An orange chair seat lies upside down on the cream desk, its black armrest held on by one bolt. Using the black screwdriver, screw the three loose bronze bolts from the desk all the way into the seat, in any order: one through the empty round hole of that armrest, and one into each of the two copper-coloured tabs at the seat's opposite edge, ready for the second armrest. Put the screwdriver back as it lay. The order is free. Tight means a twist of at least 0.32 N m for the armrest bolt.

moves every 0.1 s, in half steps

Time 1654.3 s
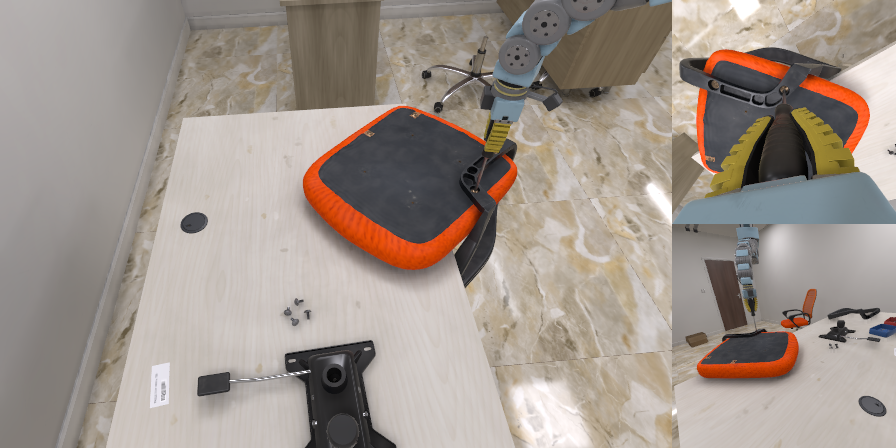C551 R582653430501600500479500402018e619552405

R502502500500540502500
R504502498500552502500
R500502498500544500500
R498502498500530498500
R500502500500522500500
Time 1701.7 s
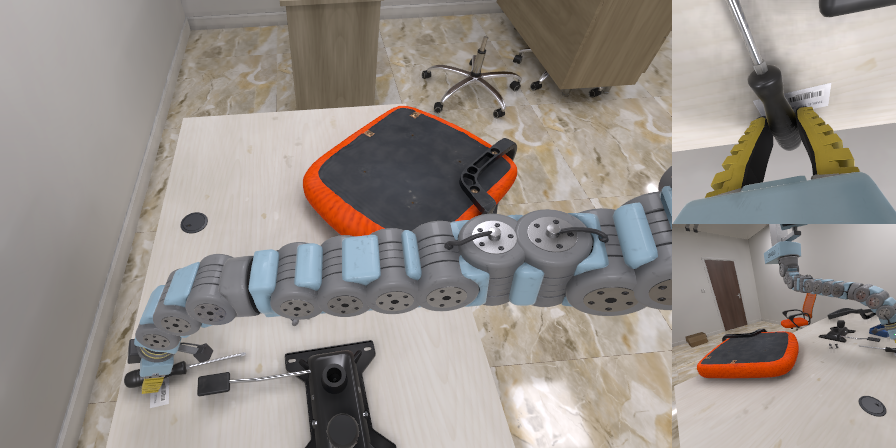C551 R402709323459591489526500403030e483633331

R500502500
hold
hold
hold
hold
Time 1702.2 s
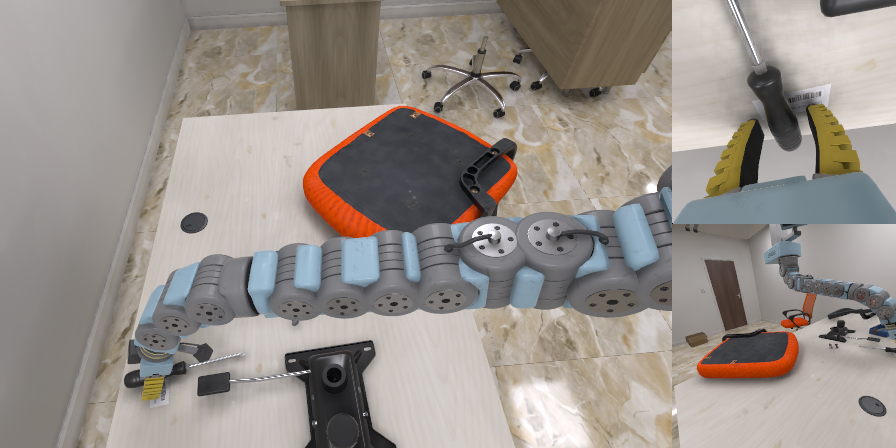C551 R402710323460591488527500404057e483633331

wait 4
R500500498
hold
hold
R500500500
hold
hold
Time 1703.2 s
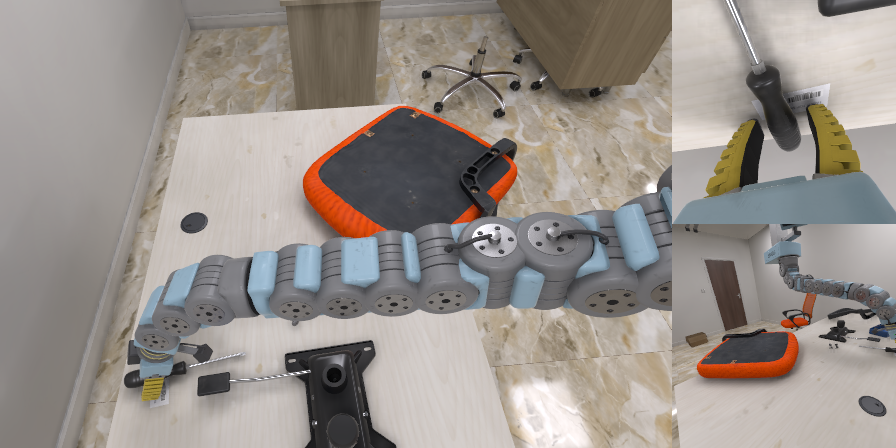C551 R402710322460591488527500404057e483633331

R500478500
R500454500e506474519
R506444503e509462527
R514444502500500500500e519464528
R525442507e524462531
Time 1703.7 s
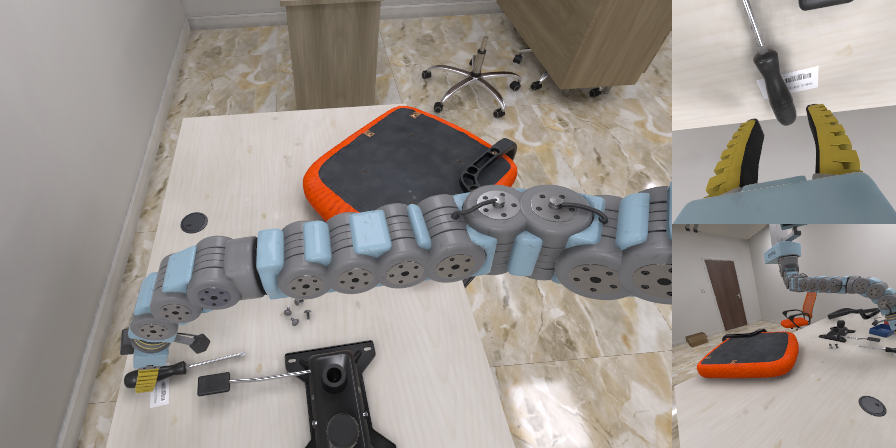C551 R404697323459591490526501404057e486626336

R529438507
R531434510
R537424510
R541420509
R535432510
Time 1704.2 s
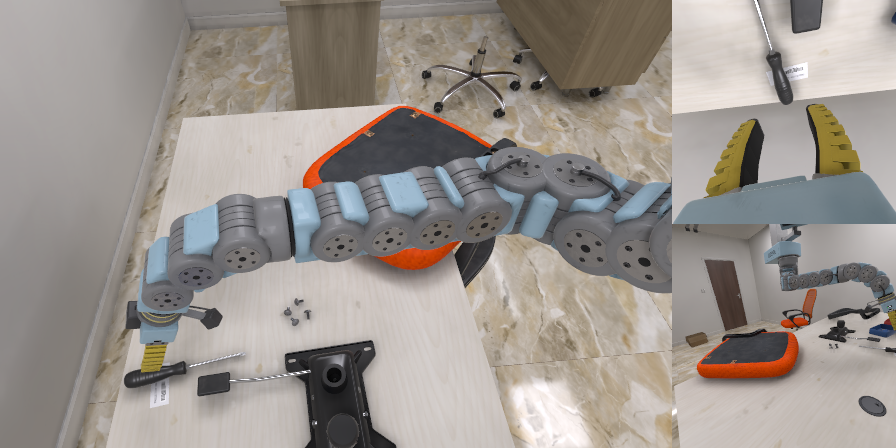C551 R414677326458590490526501404057e496614344

R527454507
R512476501
R504494500
R502500498
hold
hold
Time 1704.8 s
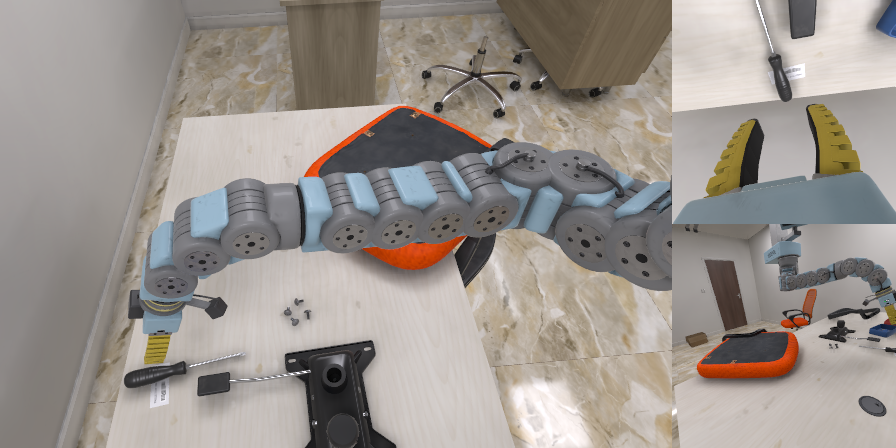C551 R417672326459591489527500404057e499611346

R502494500e500494502
R500482500
R500468500e500474500
R500458500e500460500
R498458502e498454502
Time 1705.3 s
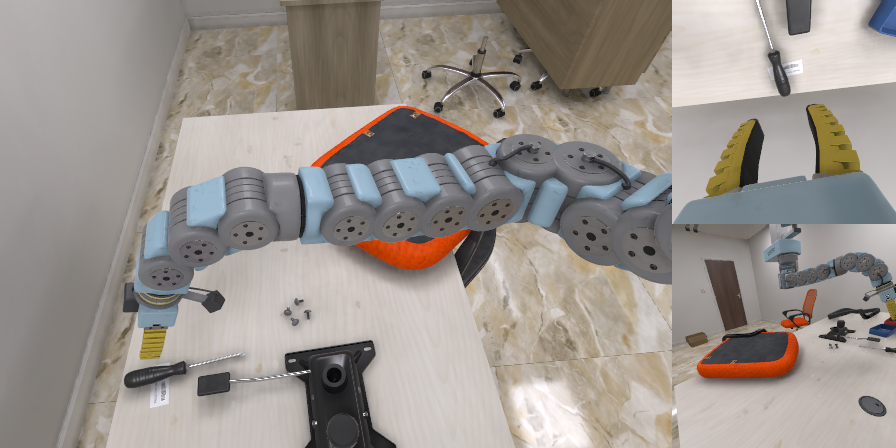C551 R417665326459591489527500404057e499606346

R500458500e500456500
R502458498e500458500
R500456500e500458500
R498462500e498460500
R500466500e498464500
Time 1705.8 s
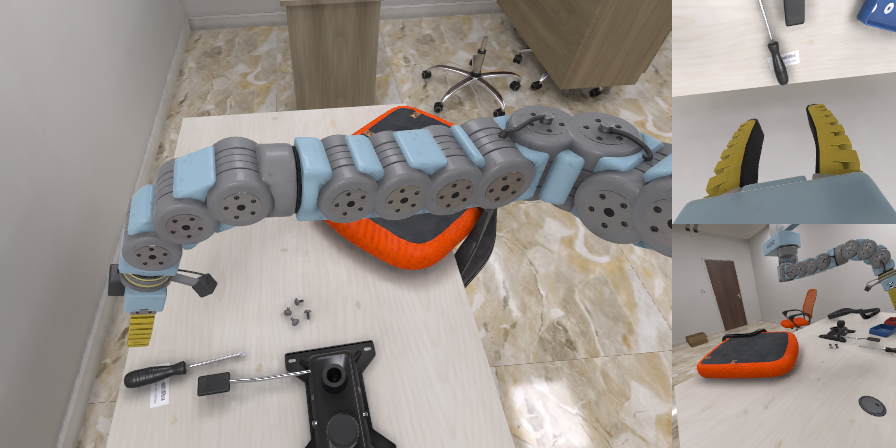C551 R417654326459591489527500404057e499594346

R500460500e500460498
R500456500e500456500
R500456500e500456500
R500456500
Re498474502
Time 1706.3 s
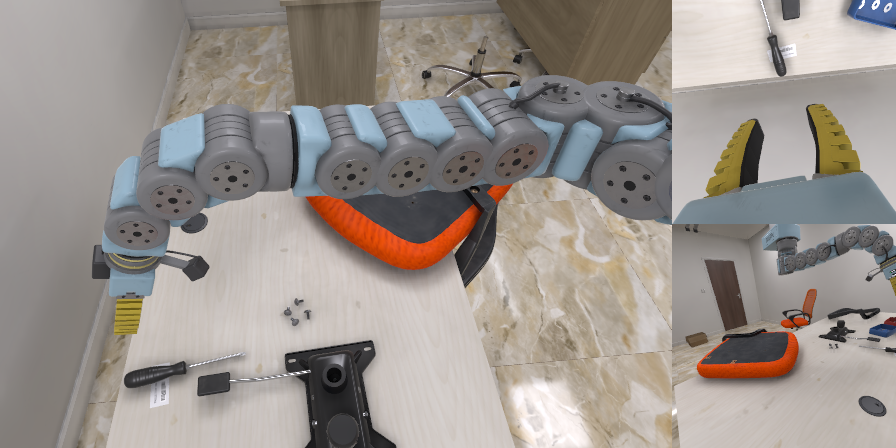C551 R417641326459591489527500404057e499583346

R500478500e498472502
R500464500e500460500
R500462500e500458500
R500474502e500466500
R502488500e500484502
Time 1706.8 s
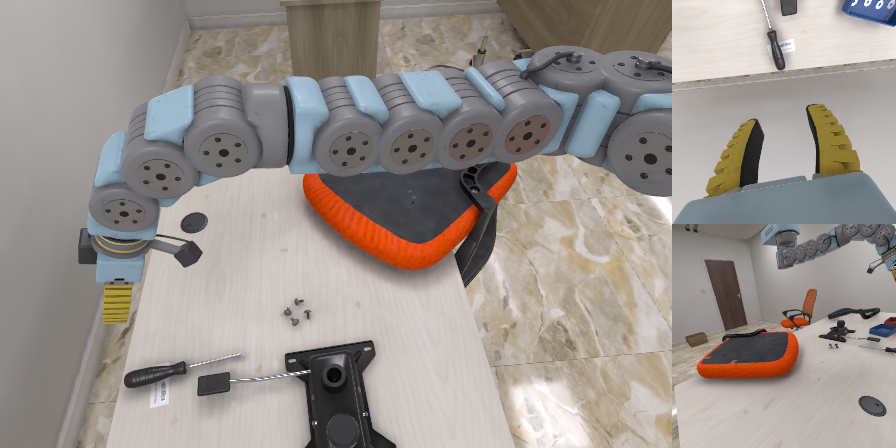C551 R417634326459591489527500404057e499573346

Re502496500
hold
hold
hold
hold
B499500497
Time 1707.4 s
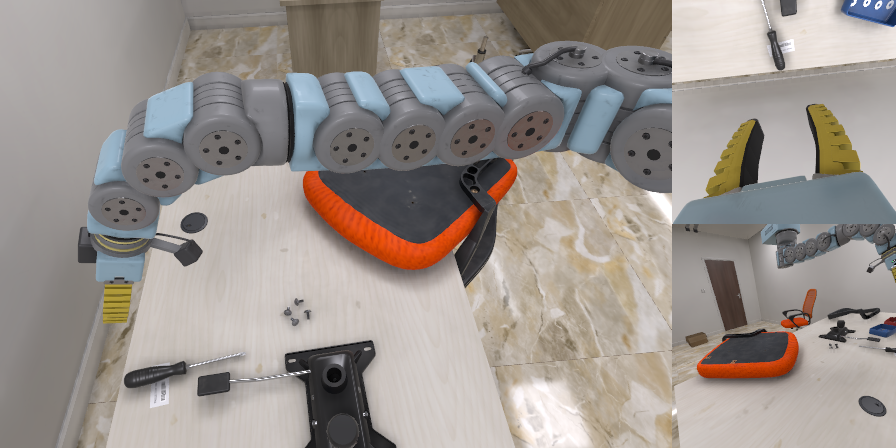C551 R417633326459591489527500404057e499573346

B499500490
B500500480
B501500469
B500500459
B500500451
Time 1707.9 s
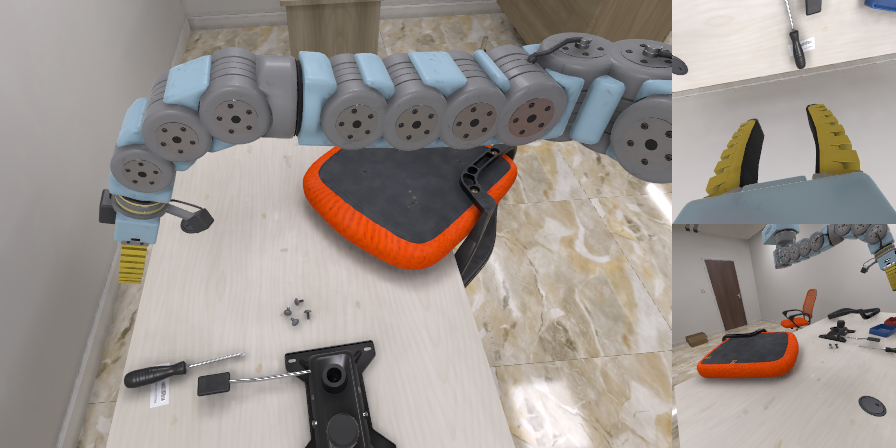C551 R419633346458591493518500402057e503573358

R500500500 B500500443
B500500437
B500500431
B500500427
B500500424
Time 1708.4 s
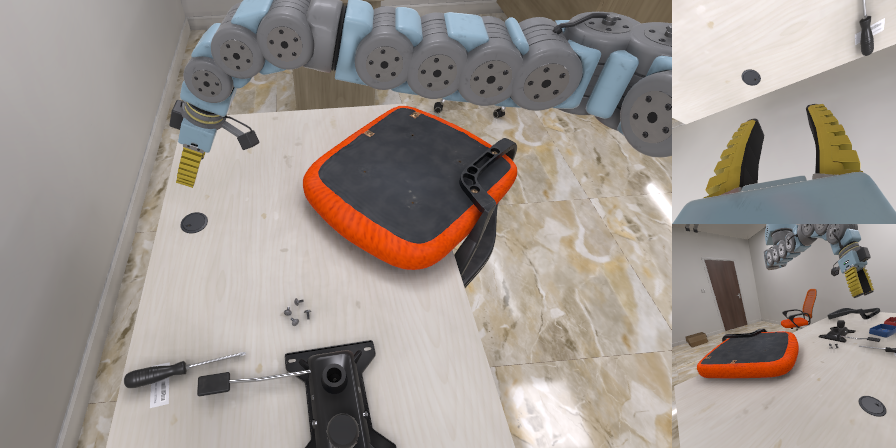C551 R430633392458591502496500400057e516573389

B500500423
B501500423
B501500424
B500500426
B500500431
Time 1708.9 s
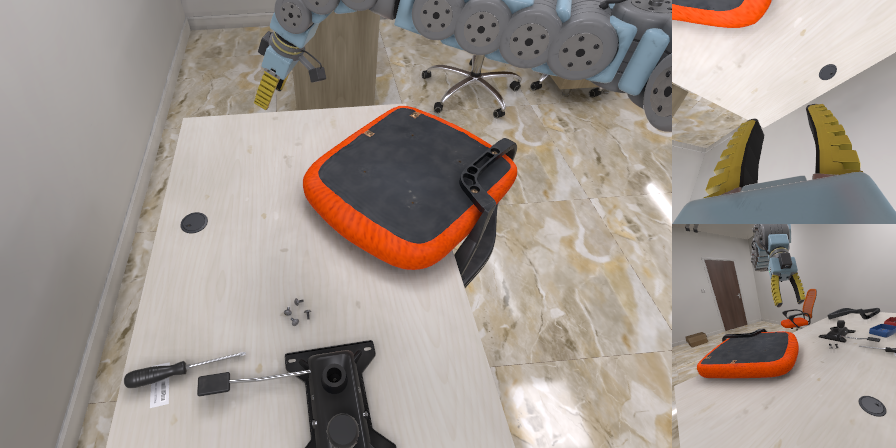C551 R464633454461591516464500407057e542573420

B500500436
B500500443
B500500450
B500500459
B500500468
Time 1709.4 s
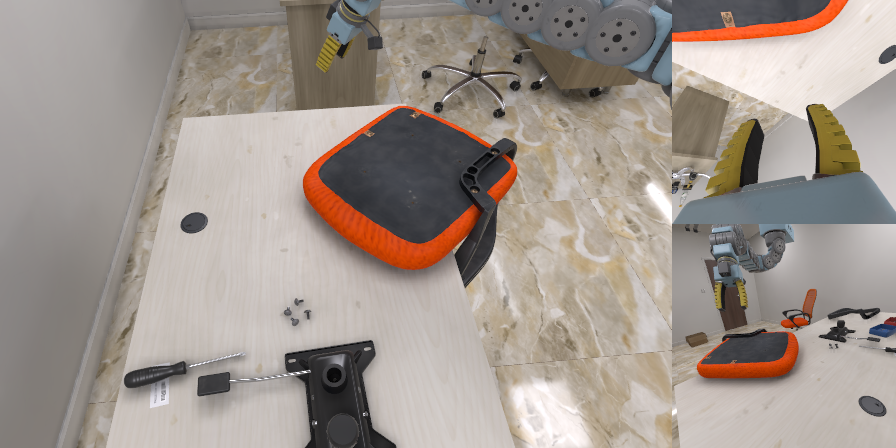C551 R494633484464591523446500416057e565573436

B500500478
B500500488
hold
hold
hold
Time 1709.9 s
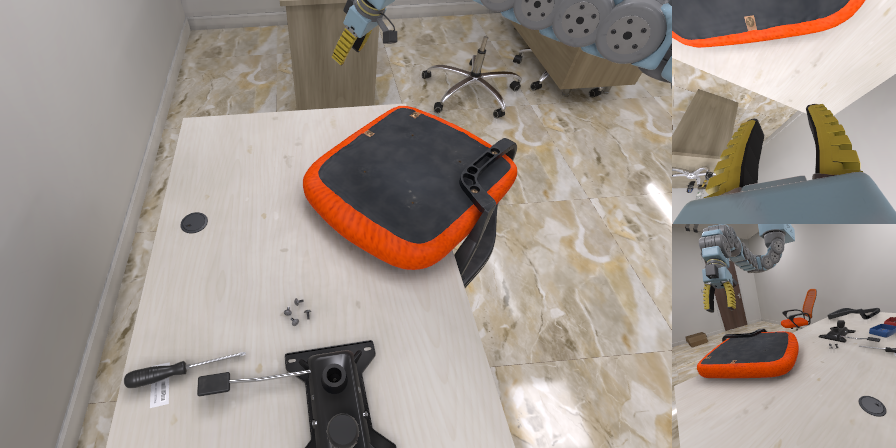C551 R504633491466591525441500419057e570573439

hold
R504502498500502500513
R506502497500504500500
R507502495500504500500
R506502495500504500500
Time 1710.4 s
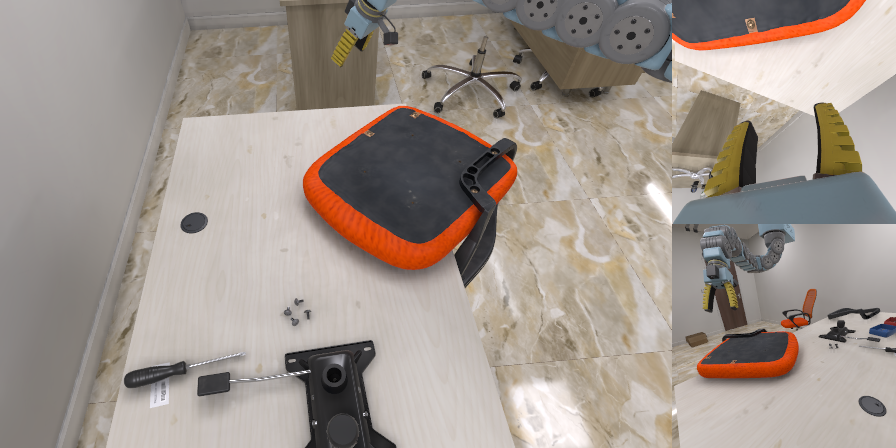C551 R505633491466591526440500420070e571573438

R499500494502502500500e499510492
R487492493504498502500e488530483
R487492493e479546476
R502498500500504502500e477554472
R525512503498510500500e480556470
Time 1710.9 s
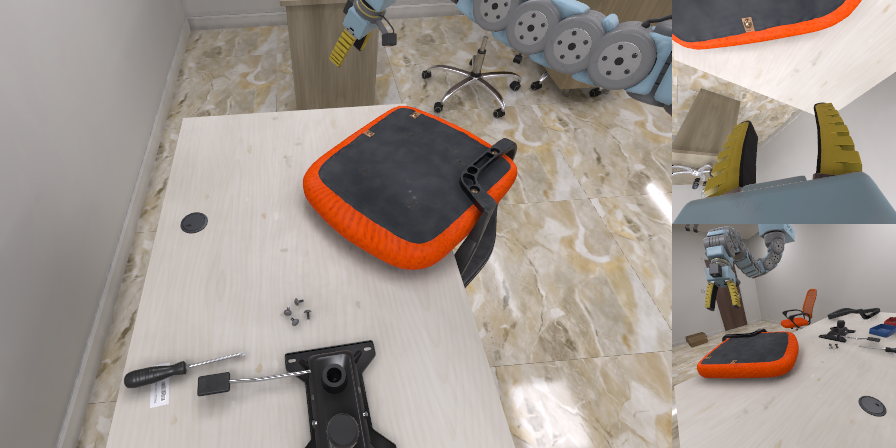C551 R504632489466590528439501421070e568582433

R528518501498510498500e487542473
R516512498500506498500e488524481
R508504497502504498500e490512485
R508502497502504498500e490510485
R510502497500506500500e488514481
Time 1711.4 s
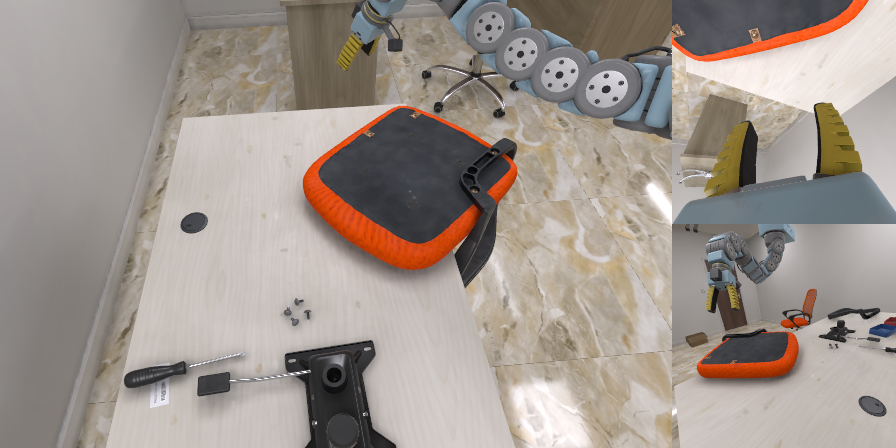C551 R508635489468590529434501425070e565589427

R513506492500510502500e474530463
R523510487502516500500e464534446
R530516482500518498500e466530446
R530514484500518500500e470526449
R528514485502518500500
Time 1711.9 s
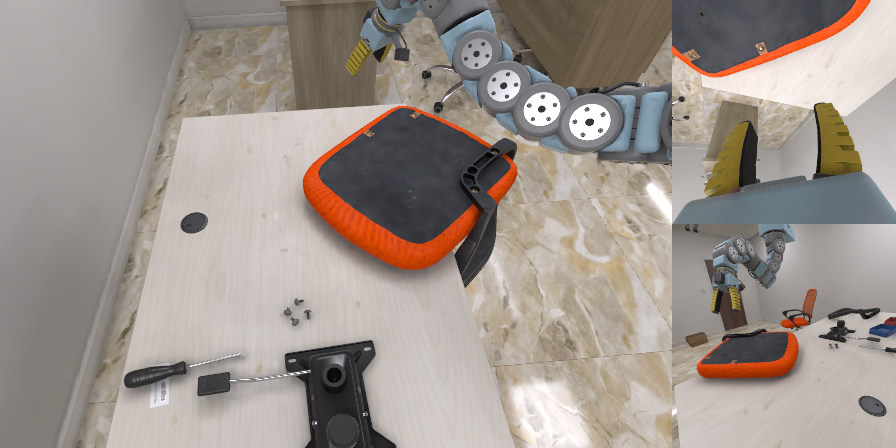C551 R515637485471590533424499435070e558597415

R534514482502520500500
R549520474500528502500
R563526467500536502500
R568530462500540502500
R570528464498542502500
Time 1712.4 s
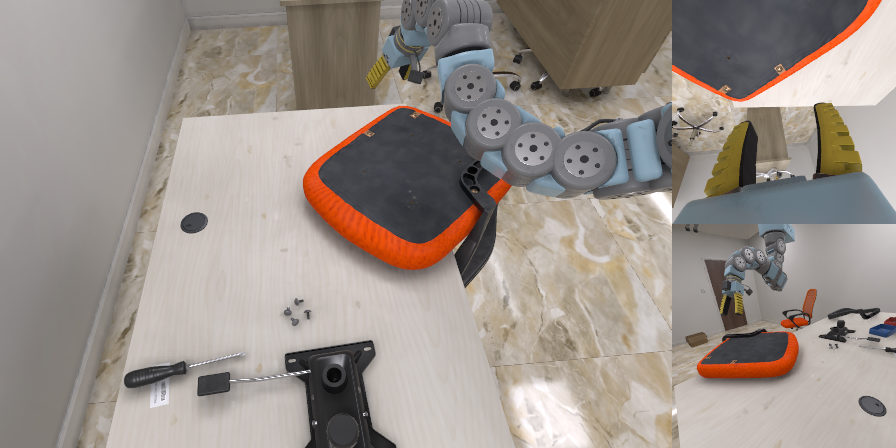C551 R530643477477589540409496458070e551602397

R572532462496542500500
R574530461498542500500
R578530457498546502500
R581534454498550502500e504560461
R586532456498552500500
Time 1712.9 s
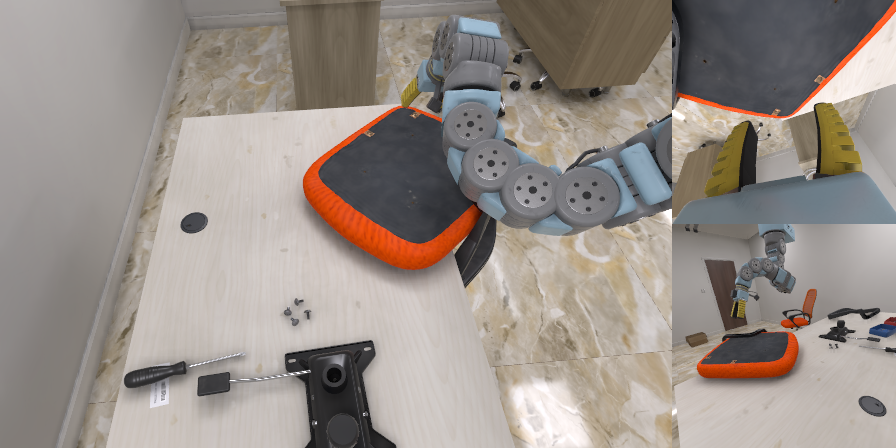C551 R552653465491589544400491499070e550612383

R584530458500554496500
R580532459499554492500
R578530459501554490500e506532463
R576526463505554487500e502524466
R570526464505552487500e505528473
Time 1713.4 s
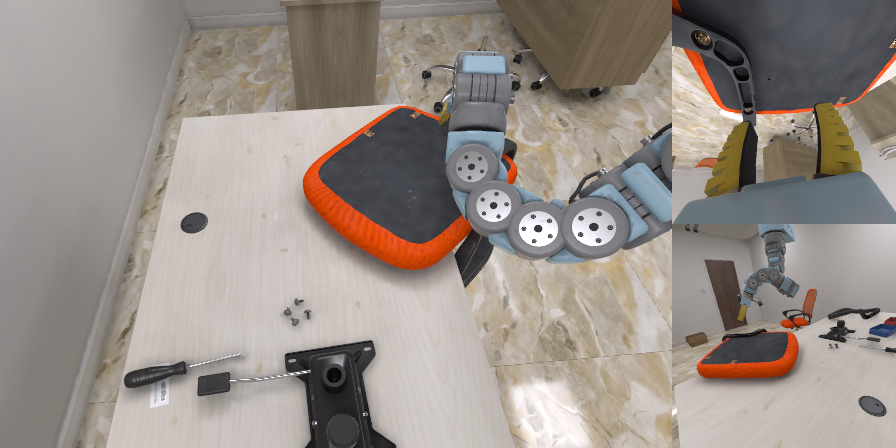C551 R575661454519588543412496548070e553621372

R564528464505548487500e510538481
R552536476505538489500
R534548494503522494500
R521554506502510496500
R513552507
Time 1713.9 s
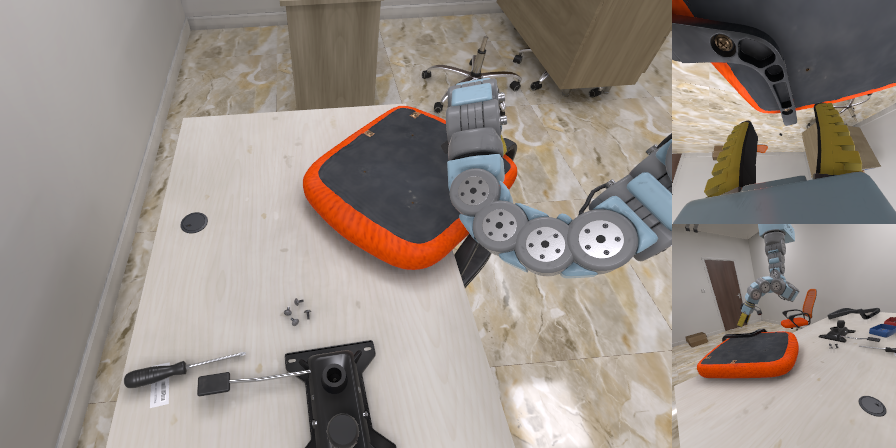C551 R587673449538585537430500571070e557631370

R507538505
R500516504500498502500
hold
hold
hold
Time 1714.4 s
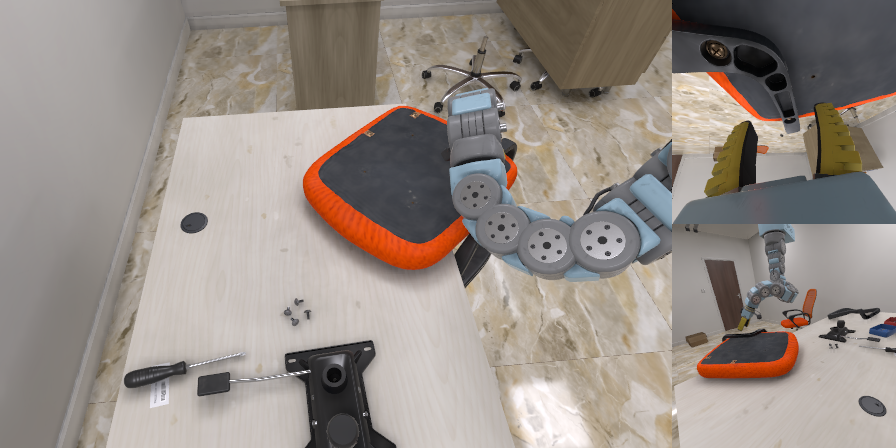C551 R588678450538585537430500571070e559634370

hold
hold
R498500502
hold
R500498502
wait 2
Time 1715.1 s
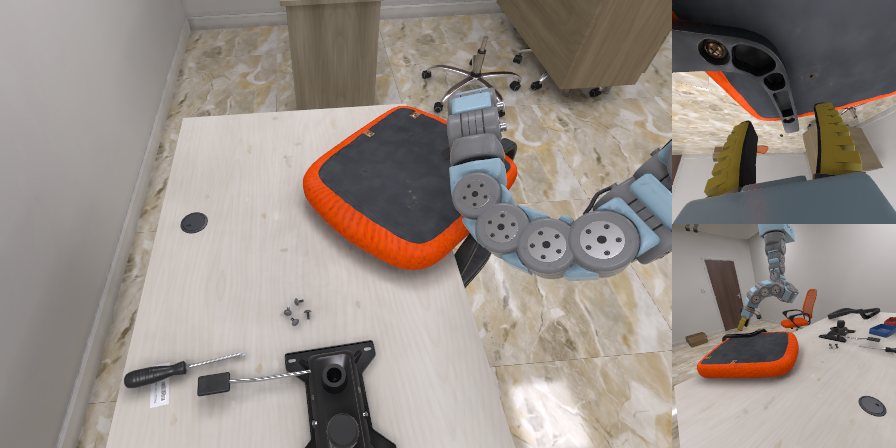C551 R588678450537585537429500571070e559634370

R500522500500500500492
R500542498
R502544498
R500536500e506510495
R500532500
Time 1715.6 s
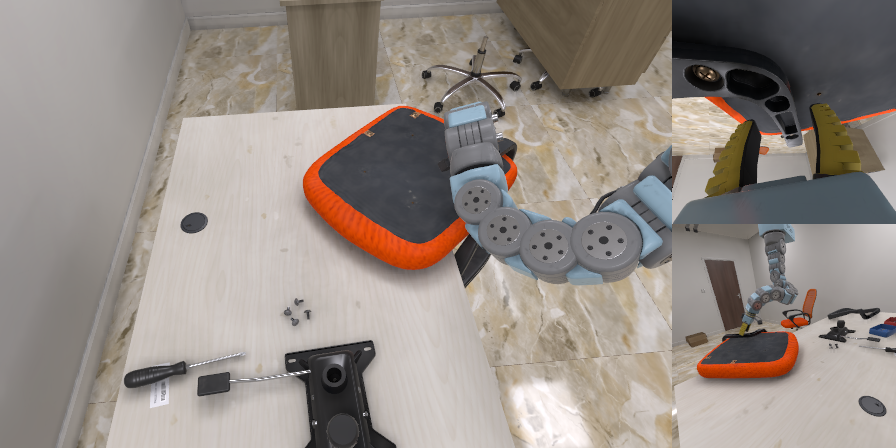C551 R588687451538585537430500571063e561638369

R500528498
R500516498
R500504500
R500500500
R502500500500500500460
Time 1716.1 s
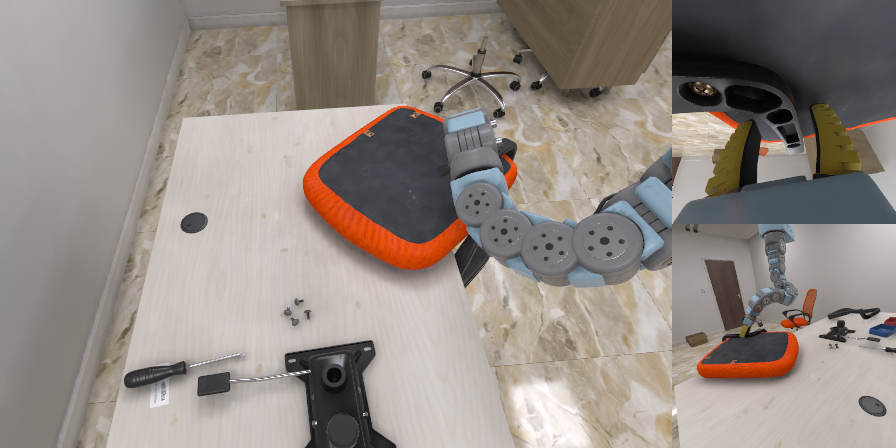C551 R588690450537585537429500571063e561639369

R500500500500500500460
R500500500500500500460
R500500500500500500460
R502500498500500500468
hold
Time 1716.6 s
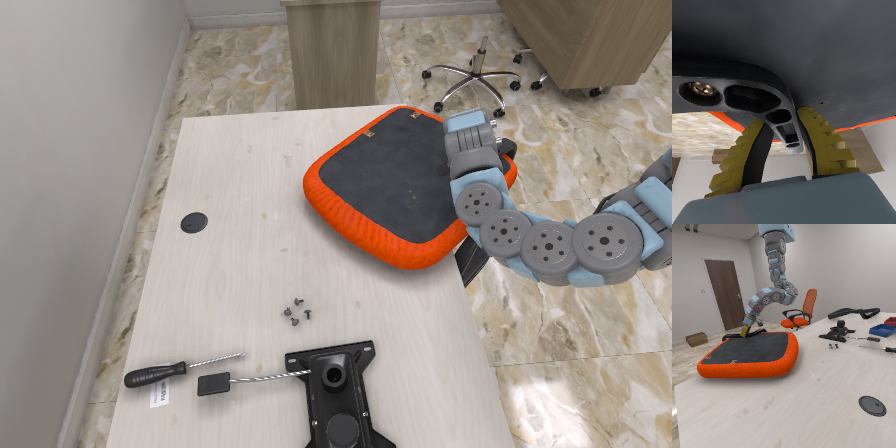C551 R588690450537585538429500571031e561639369

hold
hold
R499502512500498498500
R495502527500496498500
R491500541500496500500
R488500552502496502500
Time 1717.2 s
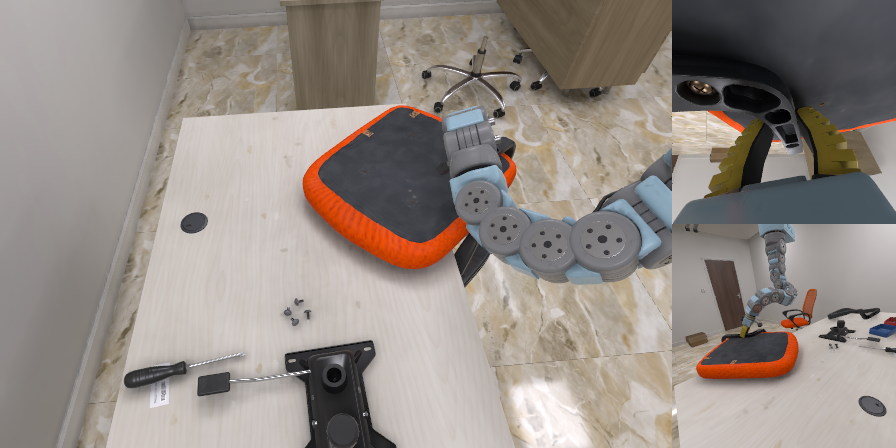C551 R587690453537585537428501569032e561639373

R487500548502496502500
R486500540502496502500
R485500542502498502500
R483500544502498502500
R485500544
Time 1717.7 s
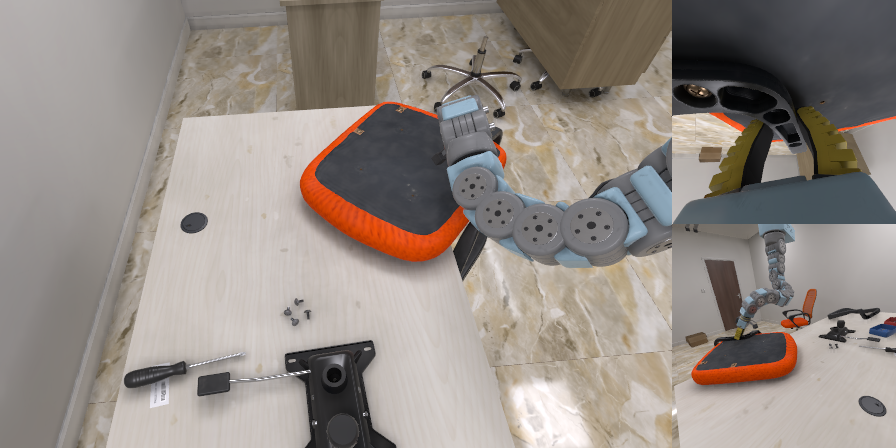C551 R585690463535585539424501565032e562639381

R487500542502500502500
R487500542502500502500
R485500542502500502500
R487500544502500502500
R487500542502500504500
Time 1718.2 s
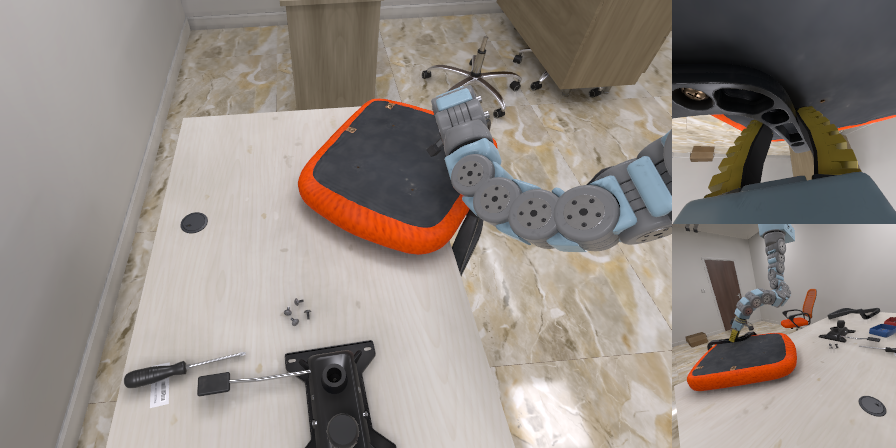C551 R582690471535585540422502563033e563639389

R491500529
hold
hold
R490500521
R488500536502506502500
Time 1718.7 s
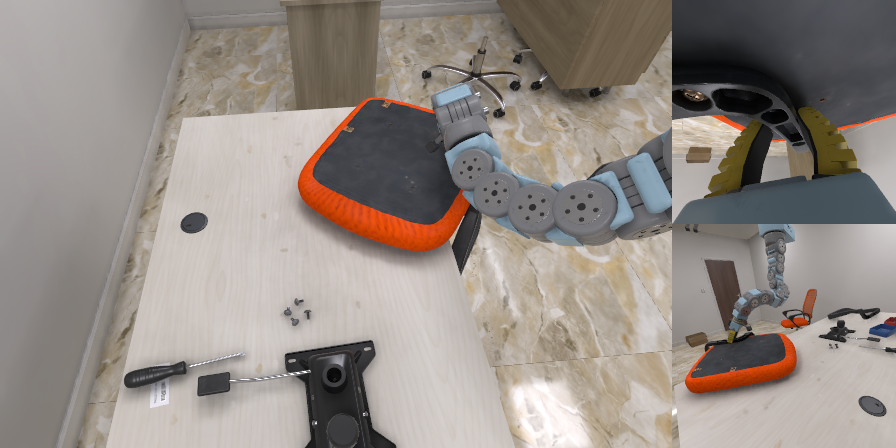C551 R581690475534585540422502562034e564639392

R483500546502506502500
R481498546502506502500
R481498546502506504500
R486498538502508504500
R486498538
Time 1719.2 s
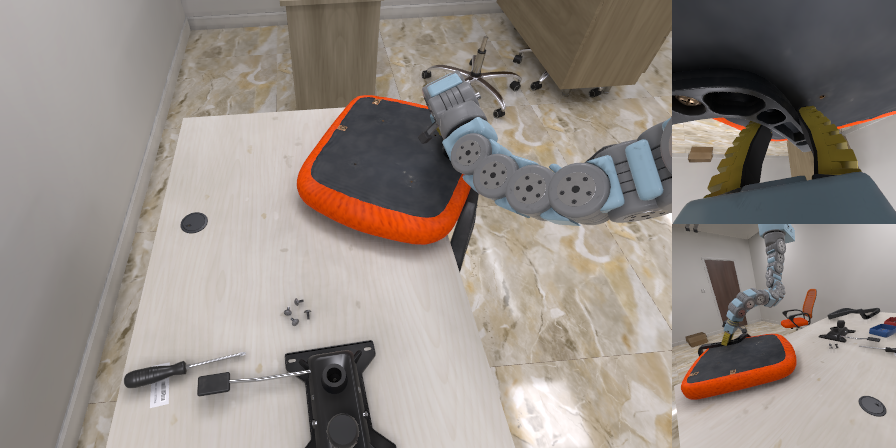C551 R578691483535585540423502564037e565637402

R484498540502508502500
R483498544
R483496544504508504500
R486498538
R486498538502510502500
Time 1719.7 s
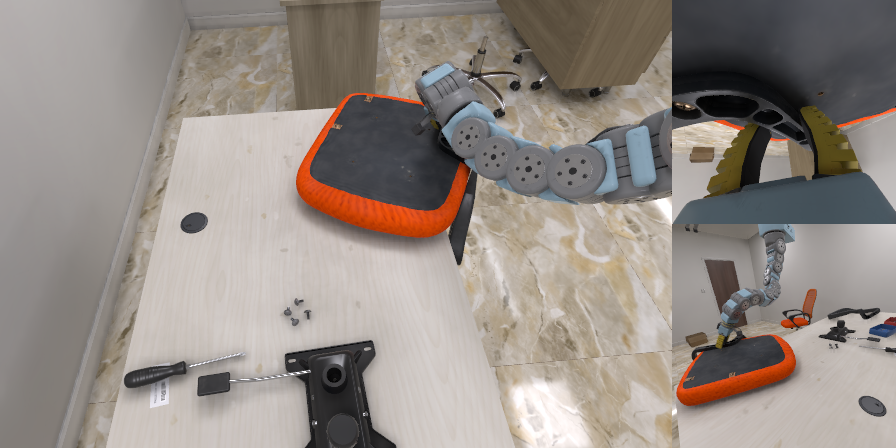C551 R576691491535585539424502565039e567634411

R489496529
hold
hold
hold
R498498504500500500500
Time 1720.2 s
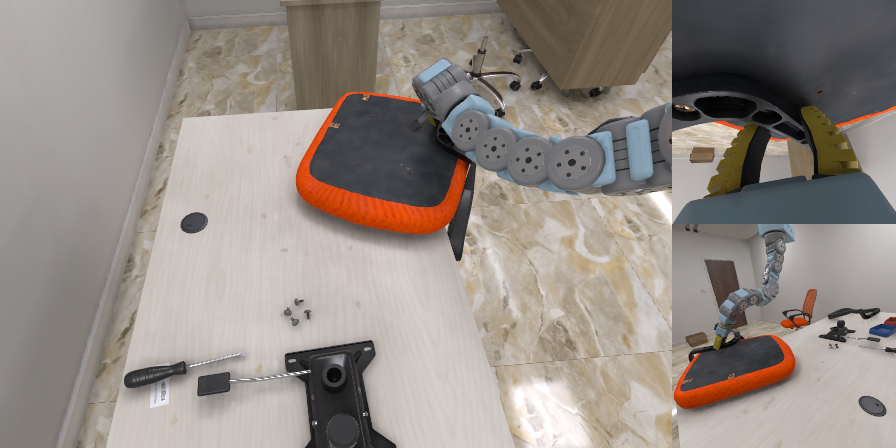C551 R575691494536585539424502565040e568633414

hold
hold
hold
R498498502500506500540
hold
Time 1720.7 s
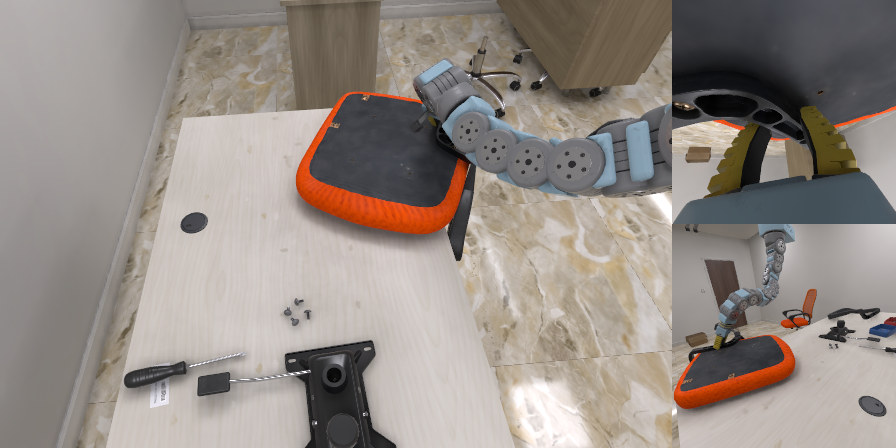C551 R575691494535585540423502564039e568634413

hold
hold
hold
hold
hold
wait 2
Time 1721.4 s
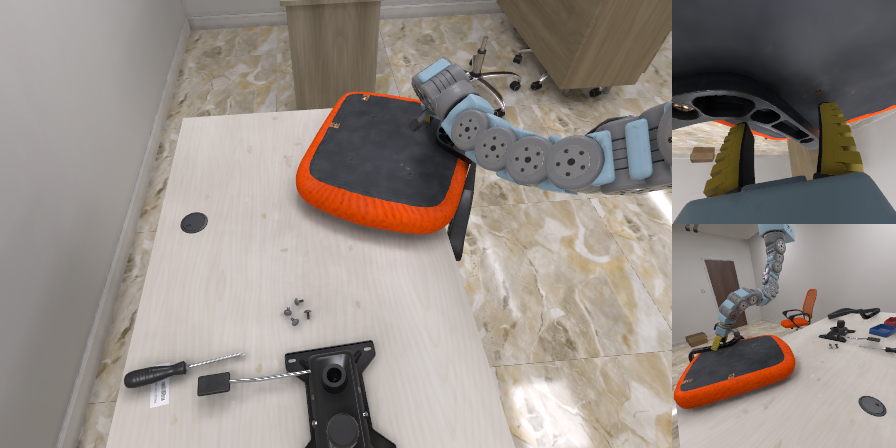C551 R574690494536585539425502566077e567633414

R500490502e500488502
R500474500
R498460502e498464498
R500454498e496452500
R498452502e500450500
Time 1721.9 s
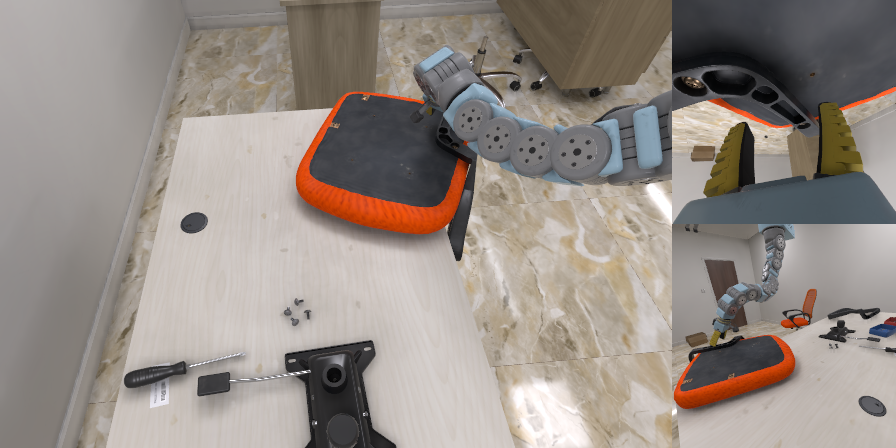C551 R574682494536585539425501566077e567626414

R500458500e500454502
R502458500e500456500
R500454500e498456500
R500456500e500456500
R500456500e500456500
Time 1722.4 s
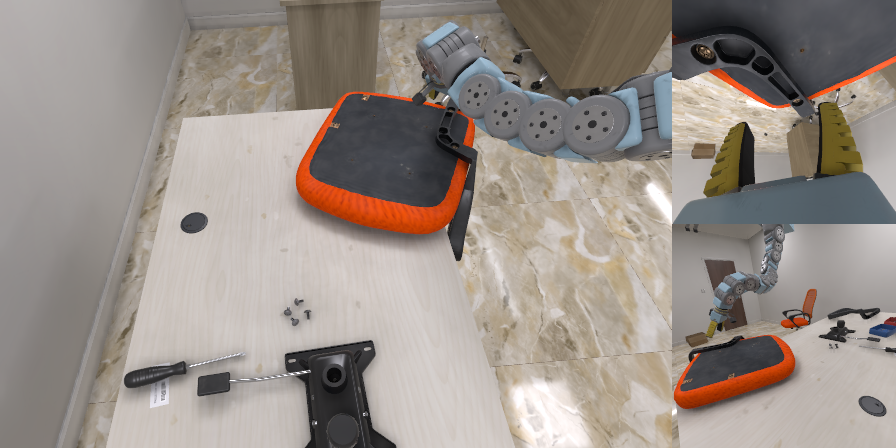C551 R574670494536585539425502566077e567613414

R500460500e498458502
R500460500e500458500
R500464500e500458502
R500474500e502466502
Re502484502
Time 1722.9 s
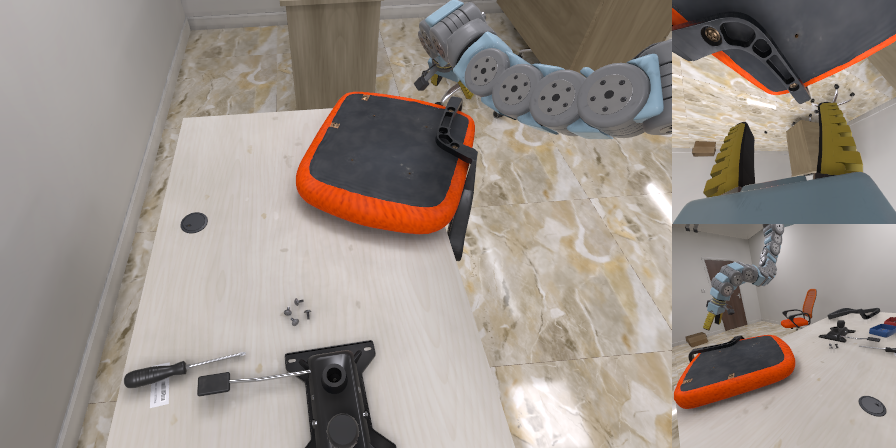C551 R574660494536585539425502566077e568602414

R500498500e500498500
hold
hold
hold
R494502481501490508463
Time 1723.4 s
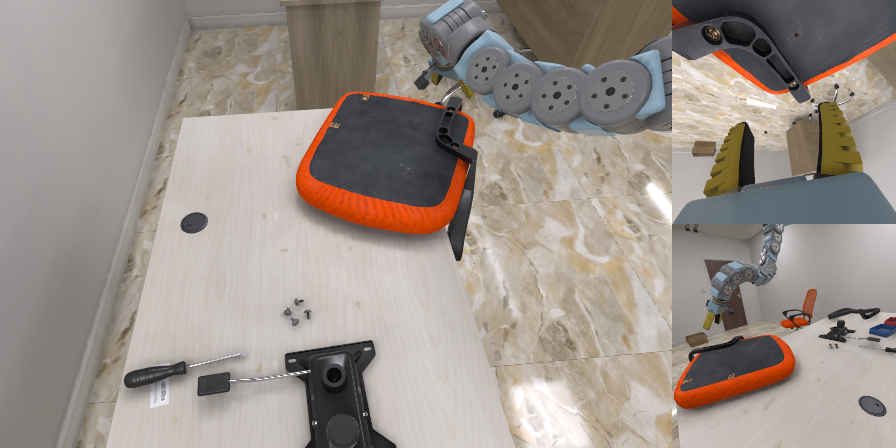C551 R574659494536585539425502566077e568602414

R489506461504480516500
R492516445504476520500
R492512447506474521500
R492512445506474519500e494508416
R488514435506472519500e493500418
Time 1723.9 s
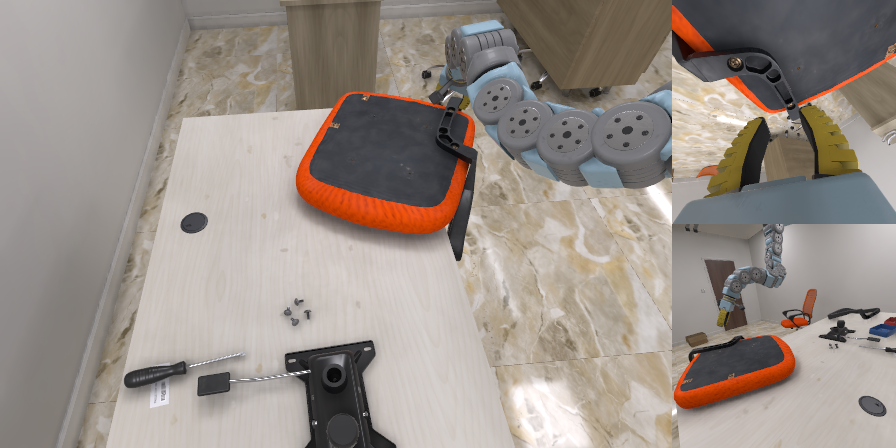C551 R572661483512587547414485549041e567606393

R486514427505470524500
R486518417503468522500
R485520403502466514500
R481520389501466506500
R478518382500468498500
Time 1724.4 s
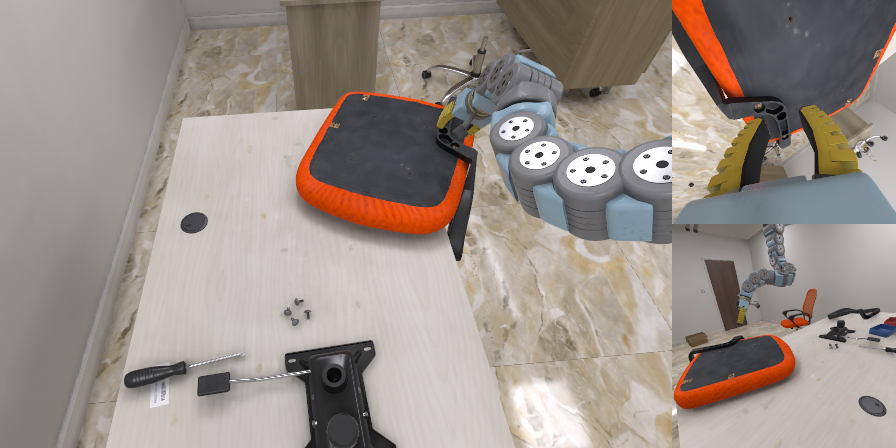C551 R568666456479585548407467518041e568607369

R479516384499470492500
R482512393499474488500
R485506403500476486500
R484504411504480483500
R486508417508482481500
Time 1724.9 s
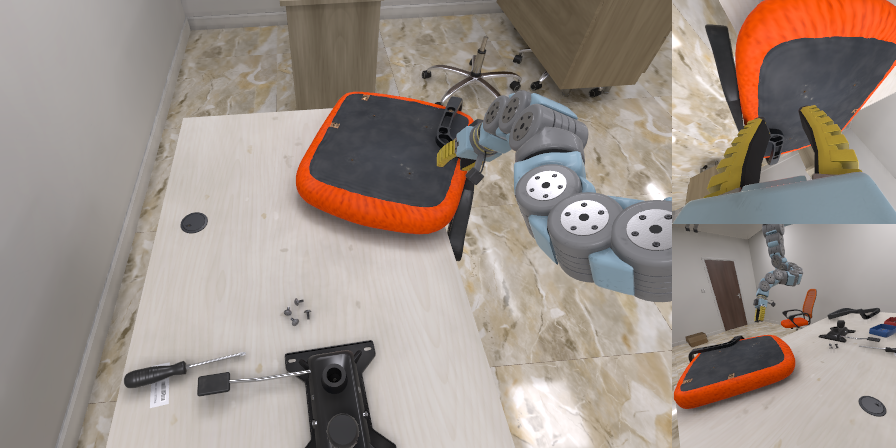C551 R563667428477587545403477495041e571608342

R487510419510484481500e518488407
R488518417512484481500e537502403
R484532413516480480500e575534399
R486548417520480484500e595556413
R493566438515486490500e574552443
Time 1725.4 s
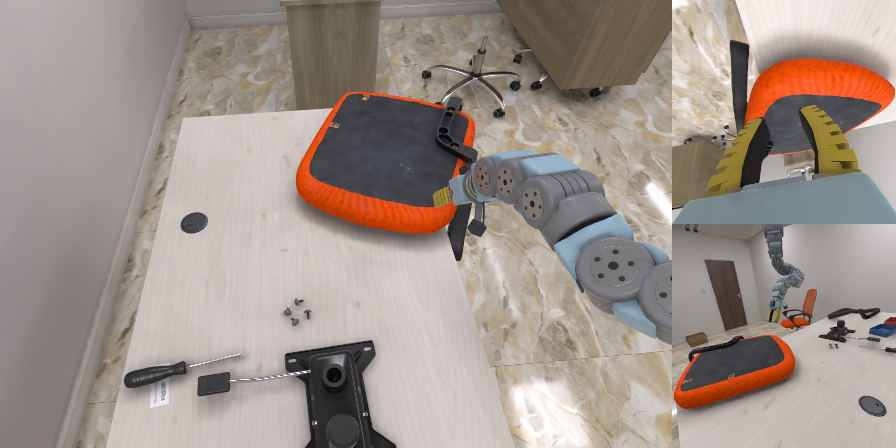C551 R560675405484583553403497476041e586613317

R496578464507492495500e533546476
R496584486504496498500e516548496
R499584494
R502574498
R504556498
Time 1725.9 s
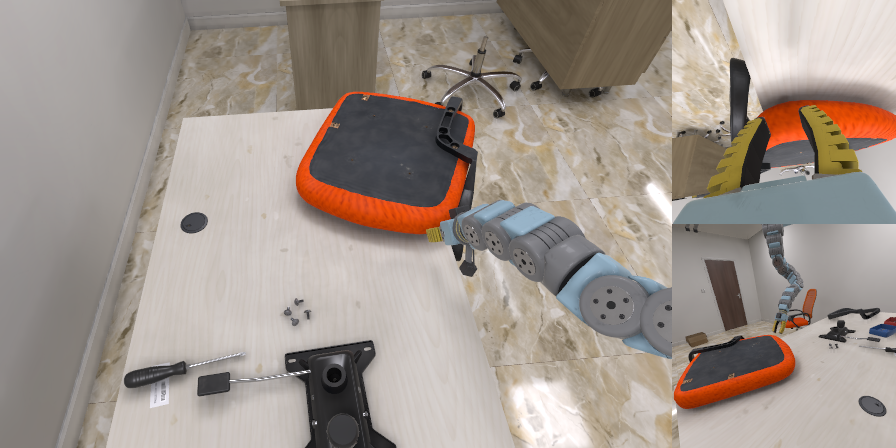C551 R559697401485582556404501473041e591626315

R502530498
R502508500
hold
hold
hold
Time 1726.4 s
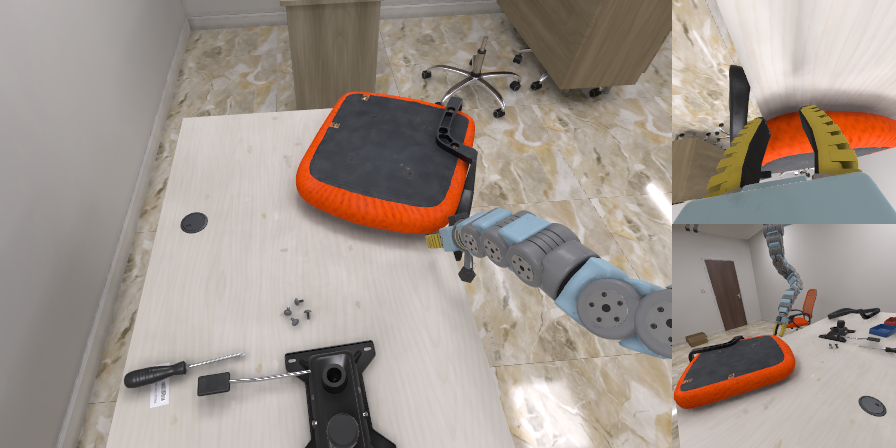C551 R559701400484582555404500472041e592628316

R496508515
R491516529
R491512529
R494506517
R496500517
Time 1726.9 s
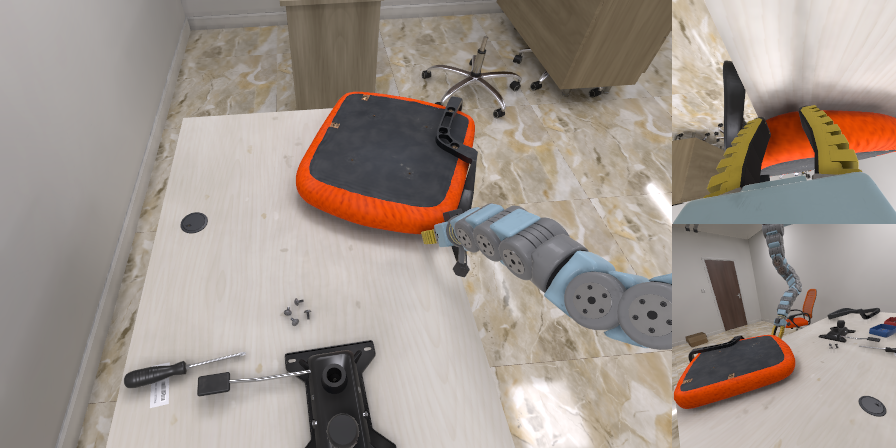C551 R558703406485582555404501472041e591631321

R494498519
R493498523
R490498535
R487496548
R486496556
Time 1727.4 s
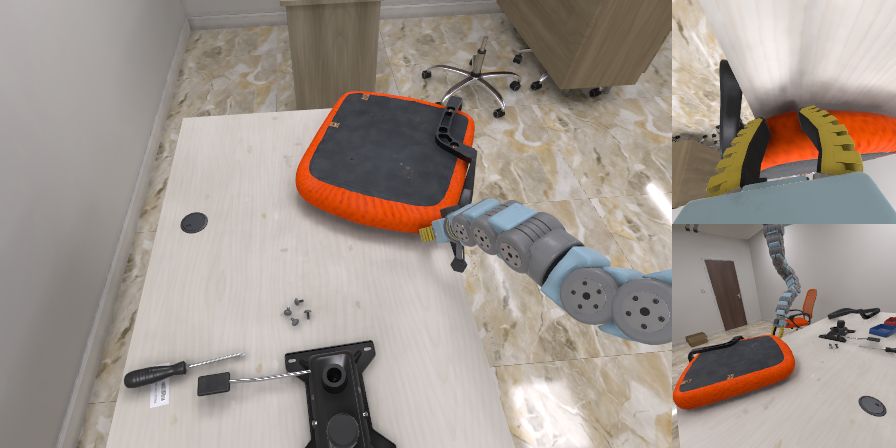C551 R556704408484583553404500471040e591633326

R485496562504502502497
R485496564
R499498508502500500500
hold
hold
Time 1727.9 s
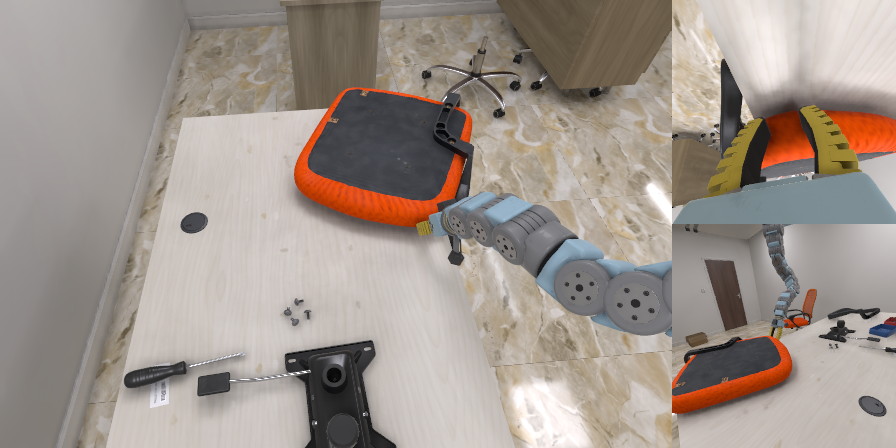C551 R555703412484583554404500471041e590633328

hold
hold
hold
R498498502500502502500
R498500504
R498500504502502502500
